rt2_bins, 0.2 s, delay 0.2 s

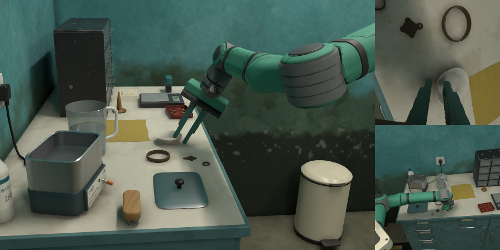R 668 202 24, 43 19 -88, 81 35 47, 22. Camera -44 1097 474, 57 -74 -34, -79 -62 2

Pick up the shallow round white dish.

0 128 128 128 126 128 128 230
